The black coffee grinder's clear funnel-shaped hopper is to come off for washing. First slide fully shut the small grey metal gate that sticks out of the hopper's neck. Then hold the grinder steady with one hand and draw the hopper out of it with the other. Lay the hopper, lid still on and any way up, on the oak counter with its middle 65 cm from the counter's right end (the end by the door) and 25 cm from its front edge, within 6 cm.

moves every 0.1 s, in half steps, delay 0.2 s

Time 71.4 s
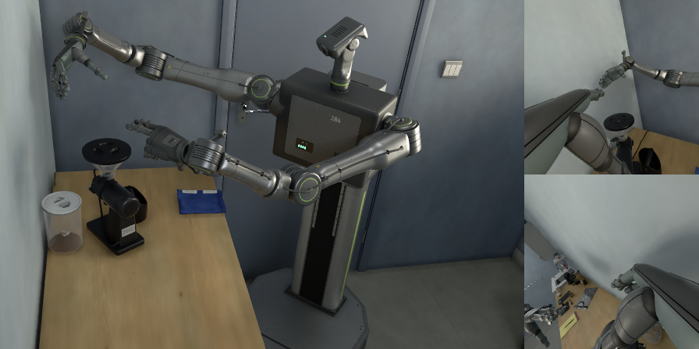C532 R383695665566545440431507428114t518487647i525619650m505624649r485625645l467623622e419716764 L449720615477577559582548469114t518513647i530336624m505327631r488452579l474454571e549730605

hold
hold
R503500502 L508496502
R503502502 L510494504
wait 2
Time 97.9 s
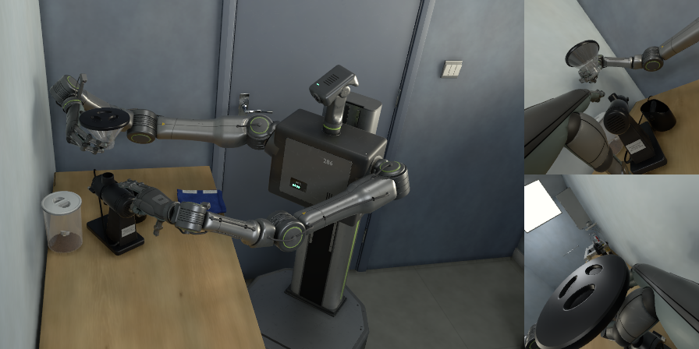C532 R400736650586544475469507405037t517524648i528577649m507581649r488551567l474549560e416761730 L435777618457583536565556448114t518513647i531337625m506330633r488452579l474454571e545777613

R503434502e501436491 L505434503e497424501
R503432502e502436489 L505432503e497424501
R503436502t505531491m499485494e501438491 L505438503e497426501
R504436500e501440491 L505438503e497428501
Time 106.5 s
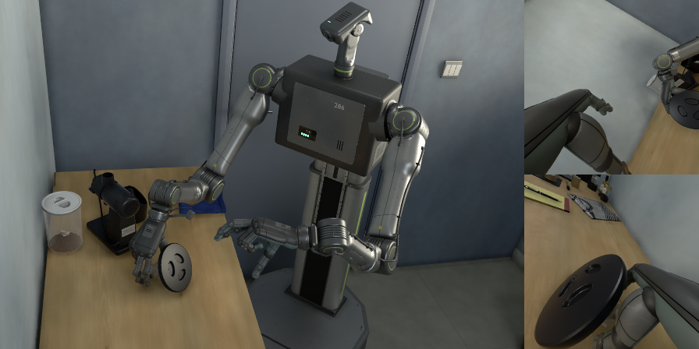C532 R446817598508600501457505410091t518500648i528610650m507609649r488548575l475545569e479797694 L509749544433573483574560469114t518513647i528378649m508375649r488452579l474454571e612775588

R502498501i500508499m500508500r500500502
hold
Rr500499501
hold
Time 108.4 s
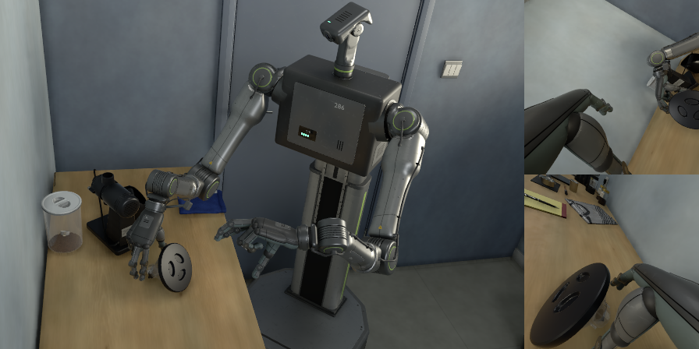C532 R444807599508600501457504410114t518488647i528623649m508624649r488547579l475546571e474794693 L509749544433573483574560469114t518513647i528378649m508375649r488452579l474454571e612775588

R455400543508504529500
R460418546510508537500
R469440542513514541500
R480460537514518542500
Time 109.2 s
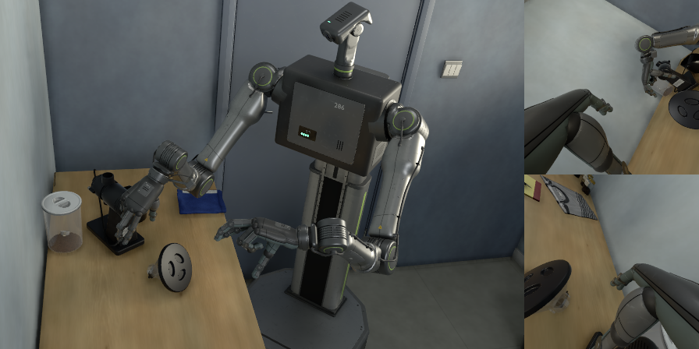C532 R432784609478597511448498415114t518487647i528623649m507624649r488547579l475546571e469788688 L509749544434573483574560469114t518513647i528378649m508375649r488452579l474454571e612775588

R488444561521526539500
R486450562518526539500
R482458560518524539500
R477468556517522537500
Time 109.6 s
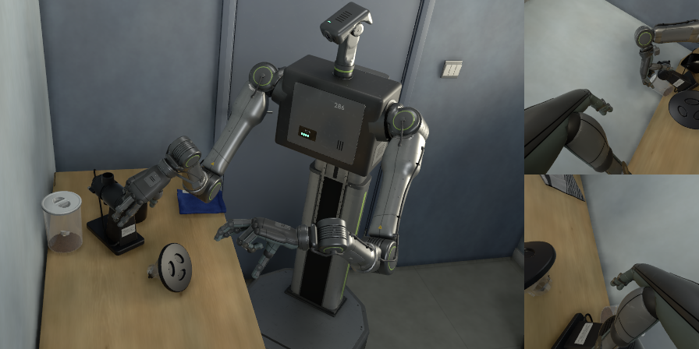C532 R429776619461589524438494422114t518487647i528623649m507624649r488547579l475546571e476789683 L509749544433573483574560469114t518513647i528378649m508375649r488452579l474454571e612775588

R476478551516518531500
R474486543513514524500
R480492532510510518500
R487494520
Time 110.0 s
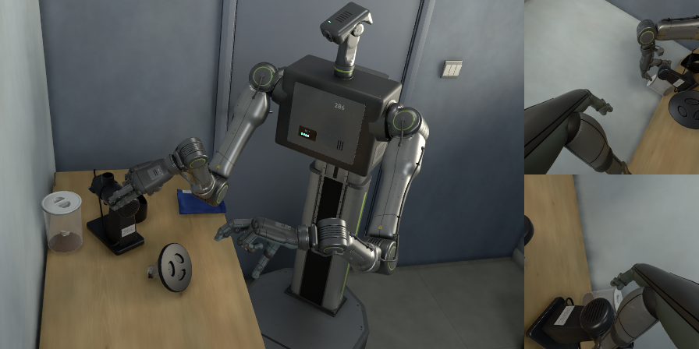C532 R425770627449578536431488429114t518487647i528623649m507624649r488547579l475546571e482792682 L509749544433573483574560469114t518513647i528378649m508375649r488452579l474454571e612775588

hold
hold
hold
hold
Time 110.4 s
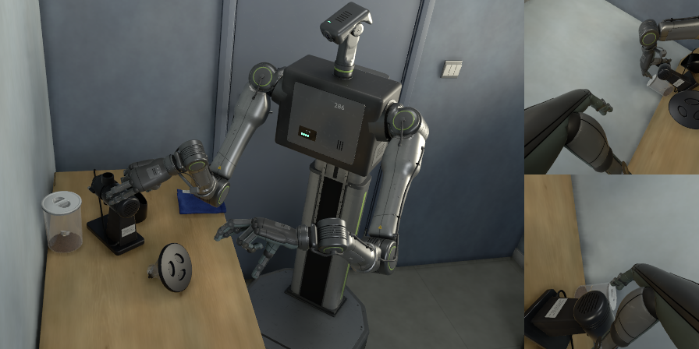C532 R423770631446574540429486431114t518487647i528623649m507624649r488547579l475546571e484793683 L509749544433573483574560469114t518513647i528378649m508375649r488452579l474454571e612775588

hold
hold
R499498502
hold
hold
R501498503
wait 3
Ri499502500r500499505l500500501
Ri498502500m499500500r499501528l502497517
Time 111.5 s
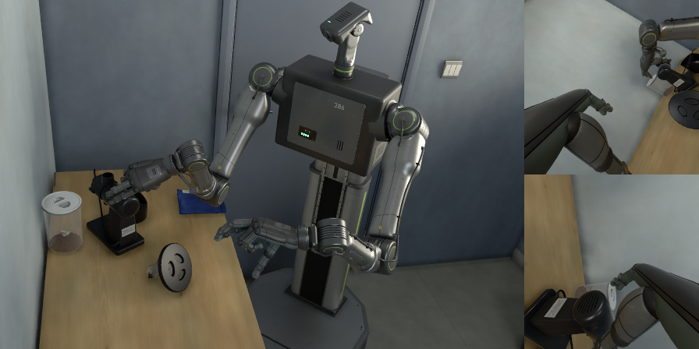C532 R422770631446574540429486431114t518487647i528623649m507624649r488547579l475546571e484793683 L509749544433573483574560469114t518513647i528378649m508375649r488452579l474454571e612775588

Ri497501500m498500500r496531558l499511545
Rm498500500r496566557l493549555
Rr498567532l489573532
Rr500544507l494557505
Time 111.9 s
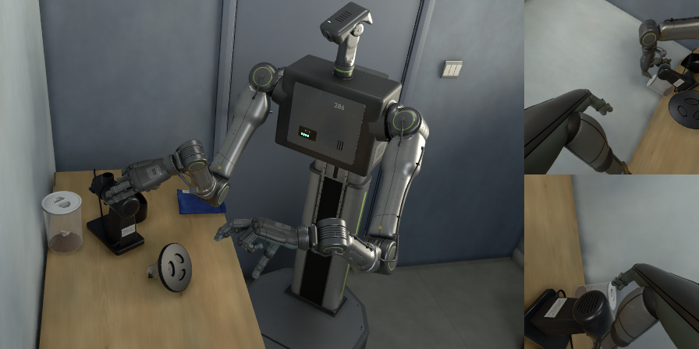C532 R422770631446574540429486431114t518487647i526624648m506624649r486562628l475549607e484793683 L509749544433573483574560469114t518513647i528378649m508375649r488452579l474454571e612775588

Rr501520498l499530492
Rl500511495
R497504505t500503501i500494501m499497500r500496499l500496502
R488516512t500506501i500492501m499493500r500490500
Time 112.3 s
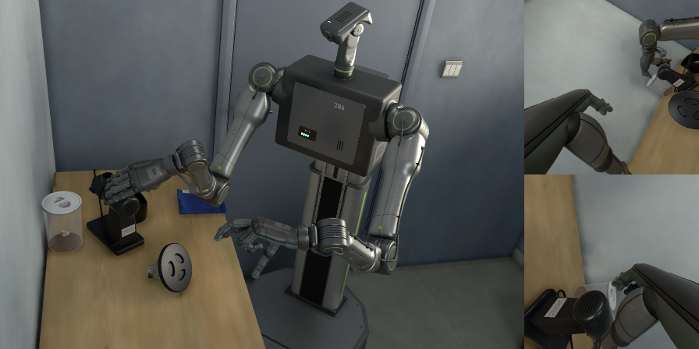C532 R422770631446574540429486431114t518487647i525624648m505624649r485623645l467620624e484793683 L509749544433573483574560469114t518513647i528378649m508375649r488452579l474454571e612775588

R476532520t500507501m500491500r500495500l500497502
R466546528t500505500i500496500m500495500r500496500l500500501
R461552533t500504500i500496500m500495500r500497500
R462550531t500504500i500496500m500496500
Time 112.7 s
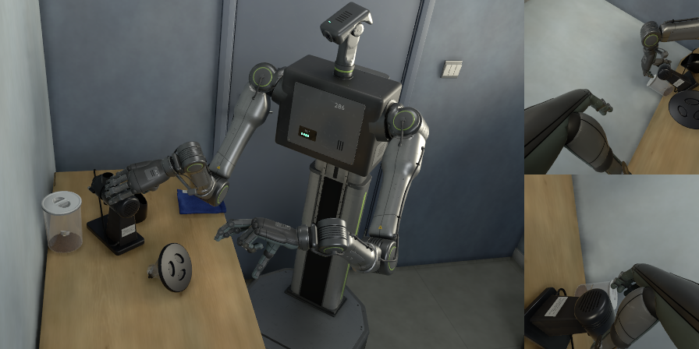C532 R420772632445573540429486431104t518494648i525616649m505616649r485616645l467614627e483794685 L509749544433573483574560469114t518513647i528378649m508375649r488452579l474454571e612775588

R467544527t500504501i500499500m500499500r500498500
R474536524t500515501i500493501m500497500
R481528519t500501500i500499500m500499500
R486520515t500504500i500497500m500497500
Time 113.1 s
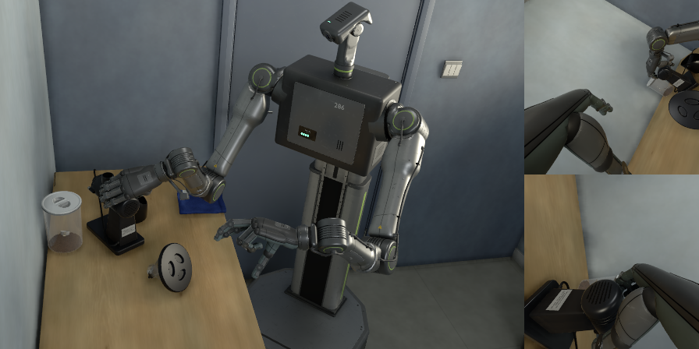C532 R414780637446574540429486431095t518500649i525612649m505613649r485613645l467612628e479797694 L509749544433573483574560469114t518513647i528378649m508375649r488452579l474454571e612775588

R491512511t500493499i500503499m500501500
Rt500496499m500501500
Rm500501500
hold
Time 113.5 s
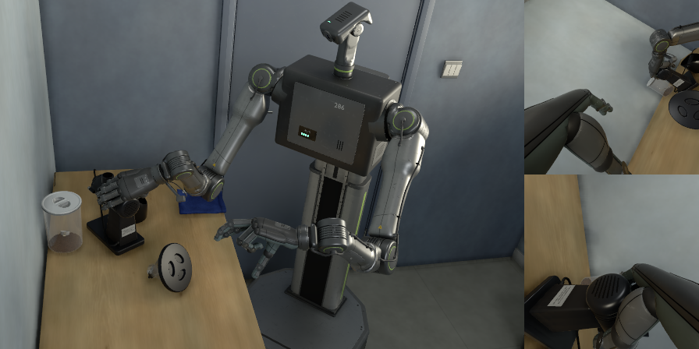C532 R412784639446574540429486431091t518502649i525610649m505611649r485612645l467612628e478799699 L509749544433573483574560469114t518513647i528378649m508375649r488452579l474454571e612775588

R502498501
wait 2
R502502501t500504500i500496500m500497500r500496500l500496501
R502504501t500507500i500492500m500493500r500493500l500493502
R502504501500502500500t500510500i500490500m500490500r500490500l500491501
Rt500511500i500489500m500489500r500490500l499493500
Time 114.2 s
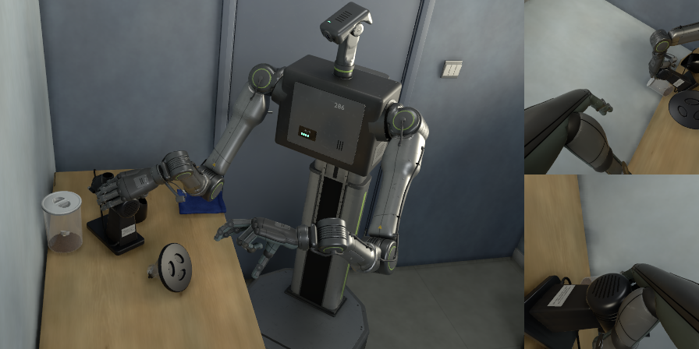C532 R412784639446574540429486431092t518501648i525610649m505611649r485611645l468610629e478799699 L509749544433573483574560469114t518513647i528378649m508375649r488452579l474454571e612775588

R501498503t500511500i500489500m500490500r500489500l499493499
R501492503t500511500i500489500m500490500r500494500l500493499
R501488503t500504500i500495500m500501500r500501500l500497500
R500482504t500506500m500498499r500499500l500499500
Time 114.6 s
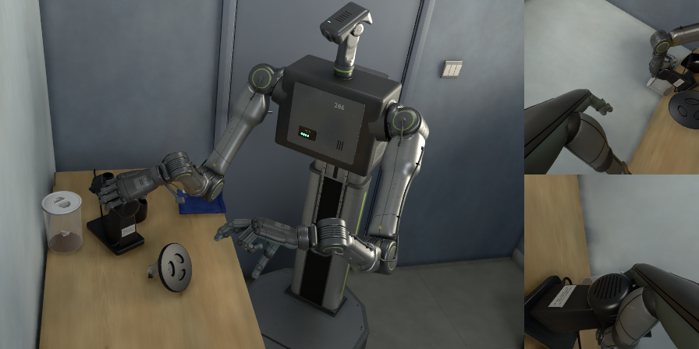C532 R411785639446574541429486431067t518514648i525596649m505600649r485600645l467597630e478799699 L509749544434573483574560469114t518513647i528378649m508375649r488452579l474454571e612775588

R497476505t501526496i499489498m500492498r500497500
R494470506t502543490i499479496m500486497r500494500
R494466506t501548486i499476495m500485497r500493499
R493462507t501549485i498474494m500484496
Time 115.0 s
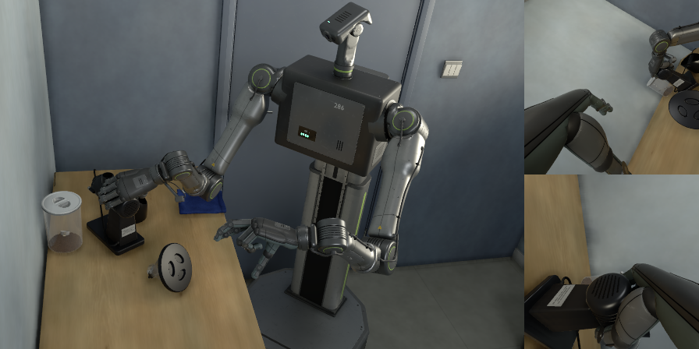C532 R411784639447574541429487431063t521515648i526593649m505599649r485600645l467593630e477798699 L508749544434573483574560469114t518513647i528378649m508375649r488452579l474454571e612775588

R496460507r500494499l500498500
R500462504t498548485r500494500
Rr500494500
R509462496
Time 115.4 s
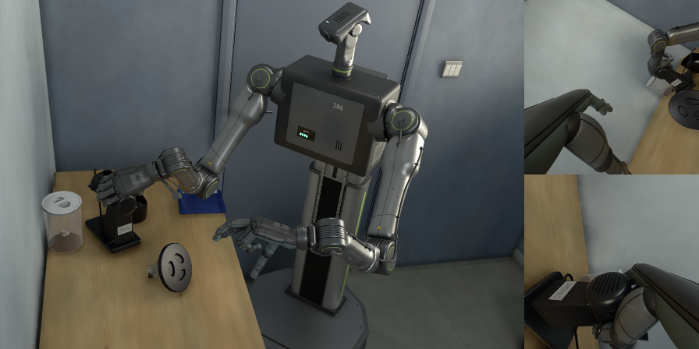C532 R409782640447574542428488431061t526517648i526593649m505598649r485597644l467592630e474797700 L508749544434573483574560469114t518513647i528378649m508375649r488452579l474454571e612775588

Rt495547486m500485497r501494499
R512468496 L506496501
Rt495546487i499474495r501494499
Rt494545487i499475495m500486497 L505496503
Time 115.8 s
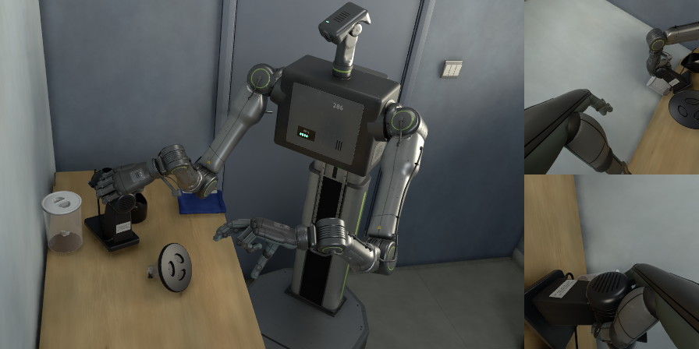C532 R409780640447574541429487431061t529517648i526593649m505597649r485595645l467592630e473796699 L508749544434573483574560469114t518513647i528378649m508375649r488452579l474454571e612775588

R507478500t494543488
R496478510499494502500i498476495
R484478526502490501500t493542489m500487497
R465478546506486499500
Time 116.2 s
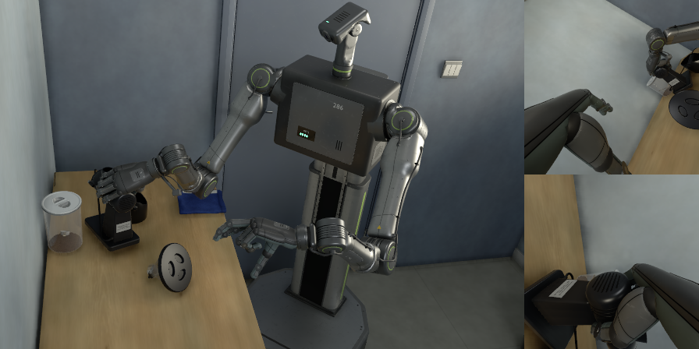C532 R409780640447574541428487431061t529517648i526593649m505597650r485595644l467592630e473796699 L508749544434573483574560469114t518513647i528378649m508375649r488452579l474454571e612775588

R451480564507484497500
R441480574505486496500
R436480578
R436482578 L508496502
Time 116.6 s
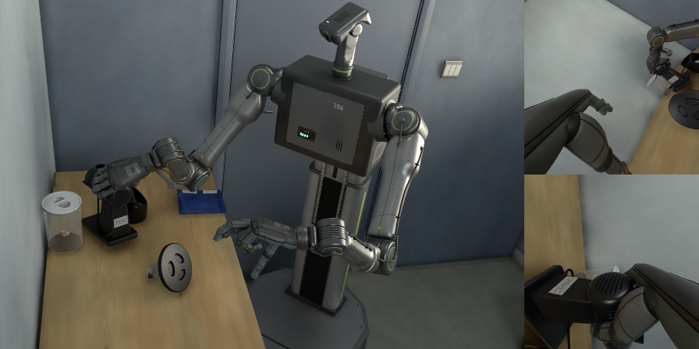C532 R402779647445574539433490426061t530517648i526593649m505597650r485594644l467592630e464794707 L508749544434573483574560469114t518513647i528378649m508375649r488452579l474454571e612775588

R437480576
R437480576502500501500
R434480577
R434480577502502501500
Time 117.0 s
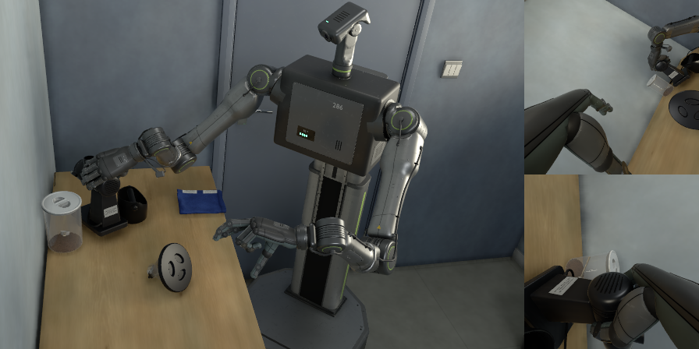C532 R391779659445574538436491424061t530517648i526593649m505597650r485594644l467592630e451788726 L508749544434573483574560469114t518513647i528378649m508375649r488452579l474454571e612775588

R434480577
R440480571499506502500
R449480565499508502500
R460480553499508502500
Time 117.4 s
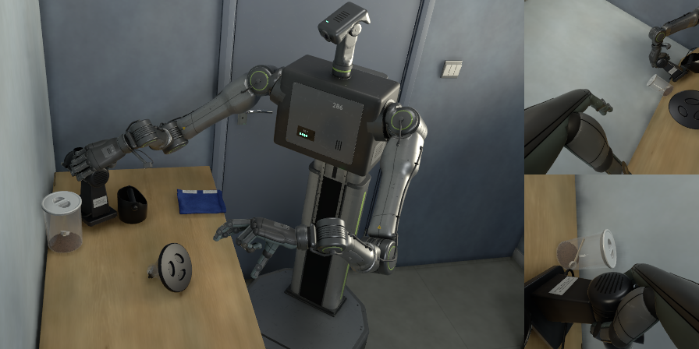C532 R379779671445574539435492424061t530517648i526593649m505597650r485594644l467592630e441779743 L508749544434573483574560469114t518513647i528378649m508375649r488452579l474454571e612775588

R472480542499508502500
R485480524
R497480512
hold
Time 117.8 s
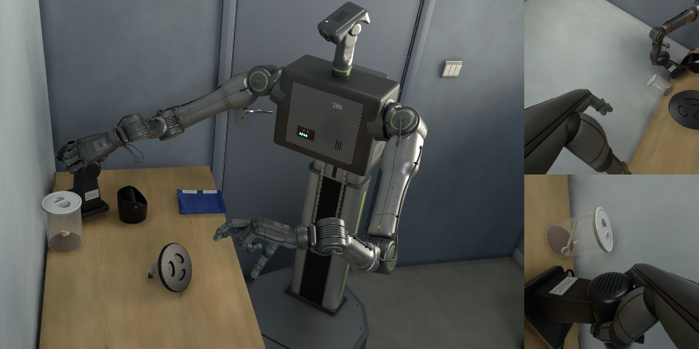C532 R372779680447574541432492427061t530517648i526593649m505597650r485594644l467592630e437771753 L508749544434573483574560469114t518513647i528378649m508375649r488452579l474454571e612775588

hold
hold
R509480501502500501500
hold
hold
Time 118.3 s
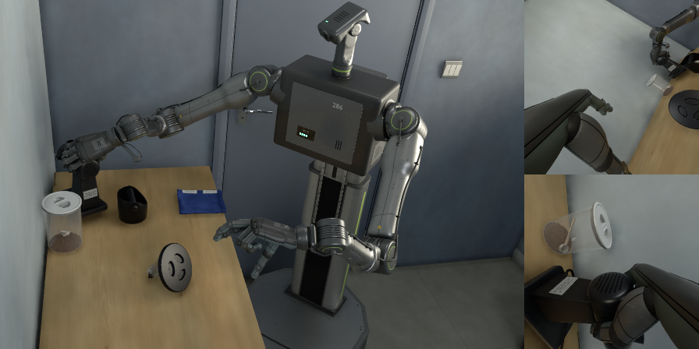C532 R371779681447574541431491428061t530517648i526593649m505597650r485594644l467592630e436770755 L508749544434573483574560469114t518513647i528378649m508375649r488452579l474454571e612775588

R508478498504500505500
R509478496507500507500
R508484495512502507500
R508490495514502508500
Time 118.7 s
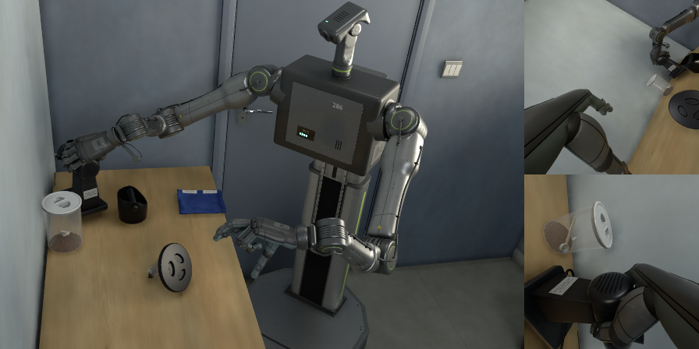C532 R371779681447574542431492428061t530517648i526593649m505597650r485594644l467592630e436770755 L508749544434573483574560469114t518513647i528378649m508375649r488452579l474454571e612775588

R507498497515502507500
R507500497512502507500
R508500498
R508500498506500506500
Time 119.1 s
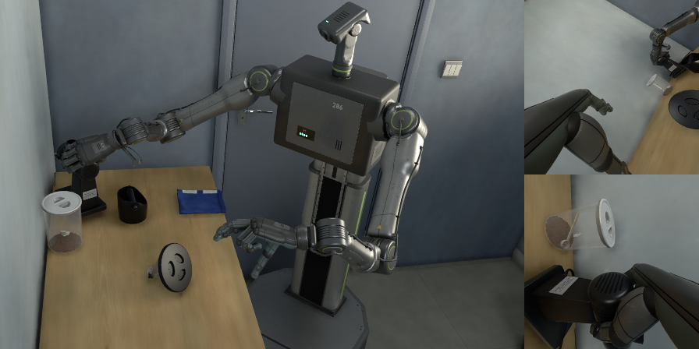C532 R370780680445569547431494428061t531517648i526593649m505597650r485594644l467592630e438774751 L508749544434573483574560469114t518513647i528378649m508375649r488452579l474454571e612775588

R510496499
R510494499
hold
hold
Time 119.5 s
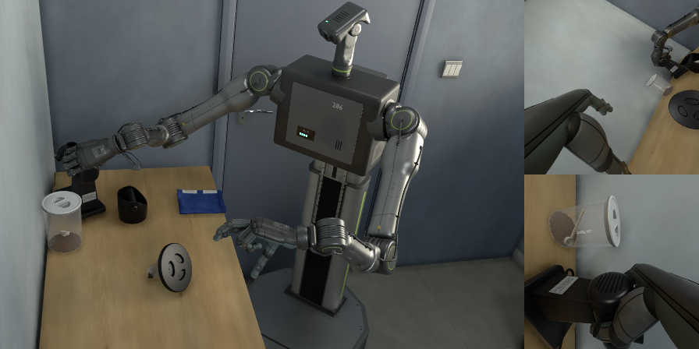C532 R370783680444566549431495428061t531517648i526593649m505597650r485594644l467592630e440777749 L508749544434573483574560469114t518513647i528378649m508375649r488452579l474454571e612775588

R506488501
hold
hold
R504500505t495522497i499488499m500493499r500497500
Rt500499500i500499500m500499500r500499500
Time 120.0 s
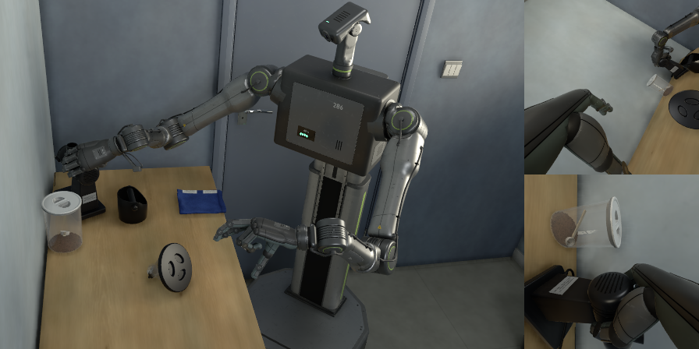C532 R370783680443566550431495428061t531517648i526593649m505597650r485594644l467592630e441778748 L508749544434573483574560469114t518513647i528378649m508375649r488452579l474454571e612775588

R505498508i500501500m500501500r500501500l500501500
R505498508r500501500
Rt499500500i499499500m500500499r500502500l500502500
Ri499497500m500499500l500502500
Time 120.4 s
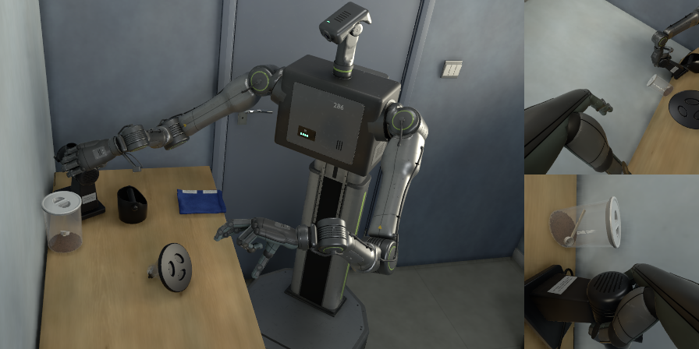C532 R370783680443565550431495428067t532515648i527598650m505600650r485595644l467592630e441778748 L509749544434573483574560469114t518513647i528378649m508375649r488452579l474454571e612775588

Rt498496500i499500500m500503500r500505500l500506500
Rt492491500i498504500m500507500r500508500l501508500
Rt489490500i498508500m499511499r500510500l500512499
Rt491491500i498512499m500510499r500511500l500511498
Rt494492500i499514499m500509500r500511500l500510497 L502498501
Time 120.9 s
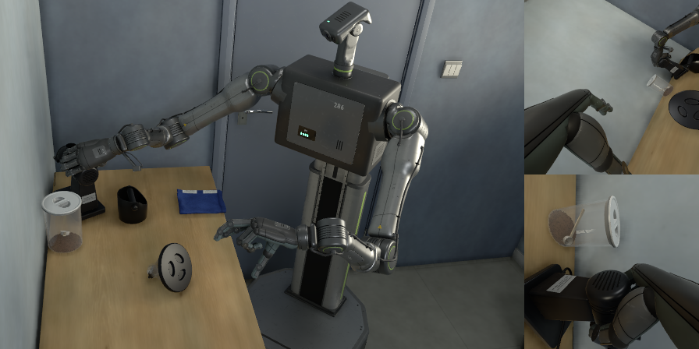C532 R370782680443565550431494428074t529510648i526601650m505604650r485600644l467599630e441778749 L508749544434573483574560469114t518513647i528378649m508375649r488452579l474454571e612775588

Rt497492500i499514498m500507500r500510500l500508497
Rt498495500i500510499m500504500r500505500l500506498
R503498502m500501500r500501500
Ri500501500m500498500
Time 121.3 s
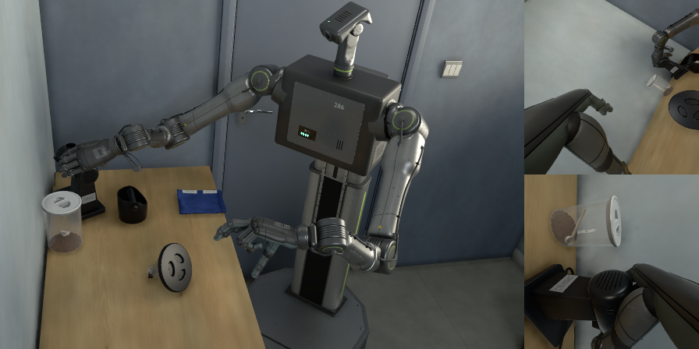C532 R370783680443565550431495428101t519498648i524618648m505616650r485615645l467612627e441778749 L508749545434573483574560469114t518513647i528378649m508375649r488452579l474454571e612775588

Ri501498501
R503496502i501496501m500498500
Ri501496501
R503494502500500500500i500495501
L504498500
Ri500497500
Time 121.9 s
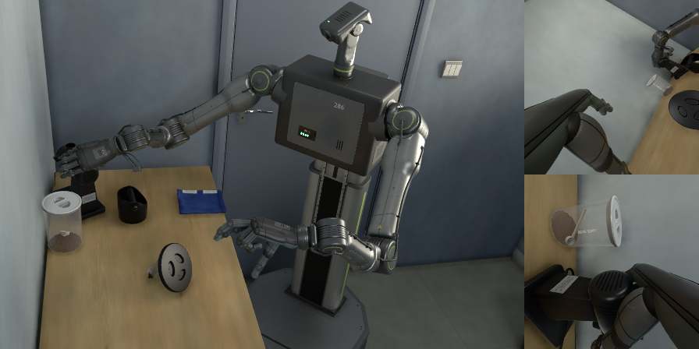C532 R370783680443566550431495428104t518496648i525620649m505616649r485616645l467616626e441778749 L508749545434573483574560469114t518513647i528378649m508375649r488452579l474454571e612775588

Ri501497500
R504494500
hold
R504492500i500501500
R506488499
R511480493
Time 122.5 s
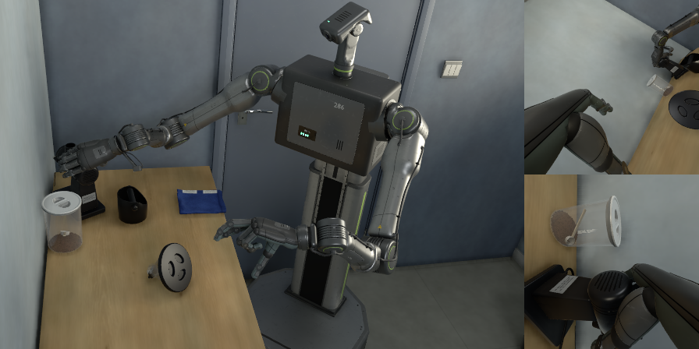C532 R371783681444566550431495428101t518496648i525615649m505615649r485616645l467616626e441778749 L508749544434573483574560469114t518513647i528378649m508375649r488452579l474454571e612775588

R518468485i499499500
R529450476
R541432467i500499500
R551416459
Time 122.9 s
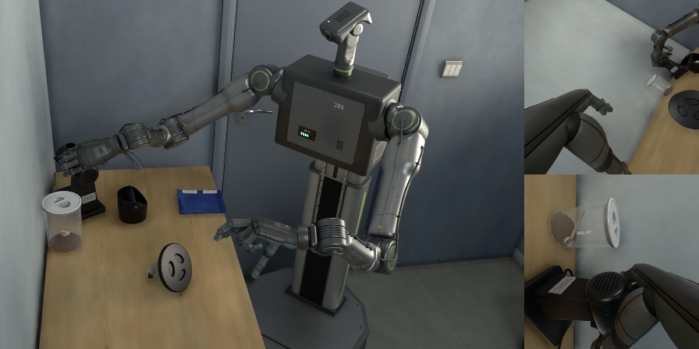C532 R372781680444566550431495428102t518496648i525616649m505615649r485616645l467616626e440777748 L508749544434573483574560469114t518513647i528378649m508375649r488452579l474454571e612775588

R557406453
R556406455
R551412459
R543426468
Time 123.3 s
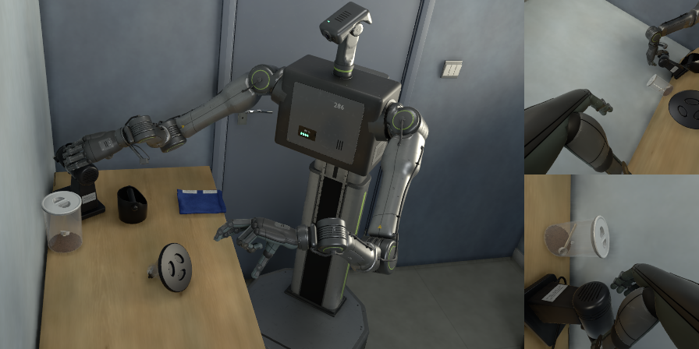C532 R378770674443566550431495428101t518496648i525615649m505615649r485616645l467616626e439776738 L509749544434573483574560469114t518513647i528378649m508375649r488452579l474454571e612775588

R534442476
R523462486
R514478492
hold
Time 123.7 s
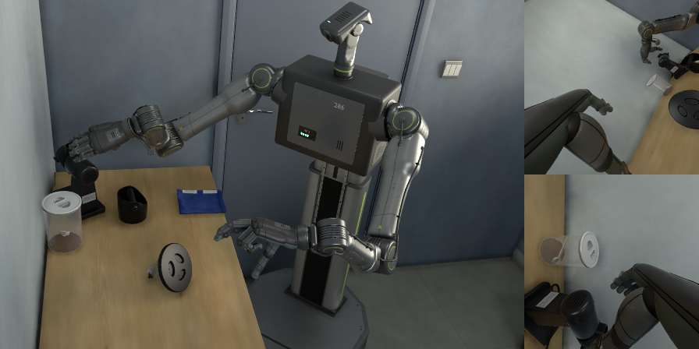C532 R385758668443566550431495428101t518496648i525615649m505615649r485616645l467616626e437773726 L508749544434573483574560469114t518513647i528378649m508375649r488452579l474454571e612775588

hold
hold
hold
hold
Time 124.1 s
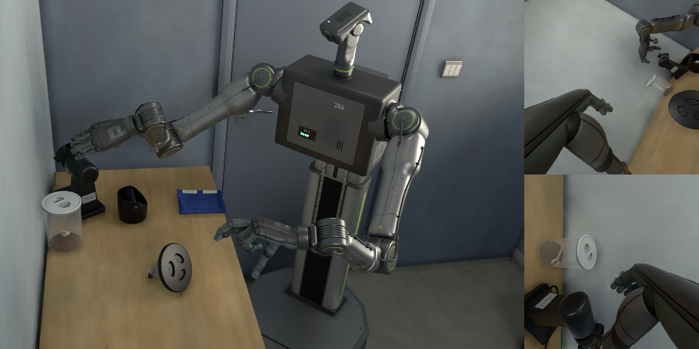C532 R386755667443566550431495428101t518496648i525615649m505615649r485616645l467616626e437772724 L508749544434573483574560469114t518513647i528378649m508375649r488452579l474454571e612775588

hold
R504496500
hold
hold
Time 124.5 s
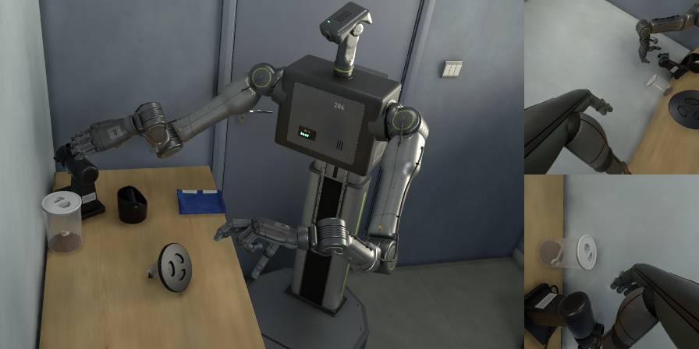C532 R386755667443566550431495428101t518496648i525615649m505615649r485616645l467616626e437772723 L509749544434573483574560469114t518513647i528378649m508375649r488452579l474454571e612775588

hold
hold
hold
hold
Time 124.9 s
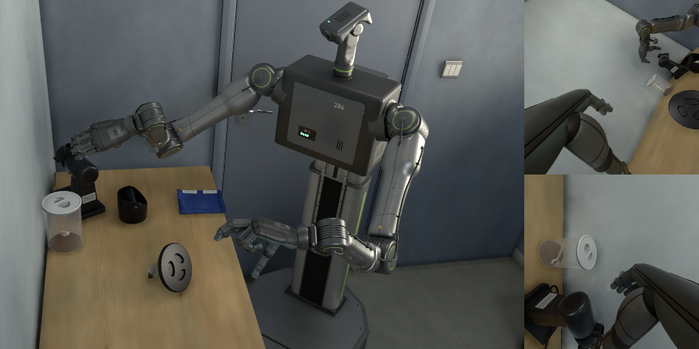C532 R387755667444566550431495428101t518496648i525615649m505615649r485616645l467616626e437772723 L508749544434573483574560469114t518513647i528378649m508375649r488452579l474454571e612775588

done
